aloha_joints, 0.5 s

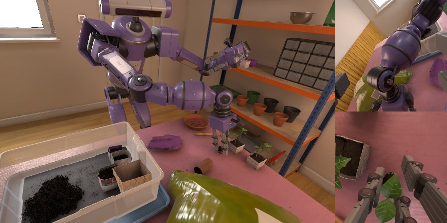R joints 102 13 -58 55 -124 81 57, 691 188 44, 20 10 -97, 6 -99 -9, 23. L joints 30 64 33 110 132 -73 106, 514 258 377, 30 -94 -18, -88 -20 -43, 128. Torso joints 361. Camera 1076 -383 569, -73 47 -49, 52 85 6
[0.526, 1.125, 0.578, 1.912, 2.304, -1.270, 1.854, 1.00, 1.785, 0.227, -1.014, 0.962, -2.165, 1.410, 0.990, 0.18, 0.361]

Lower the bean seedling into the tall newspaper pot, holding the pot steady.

[0.525, 1.125, 0.579, 1.913, 2.304, -1.270, 1.855, 0.80, 1.798, 0.245, -1.006, 0.997, -2.153, 1.439, 1.000, 0.16, 0.361]
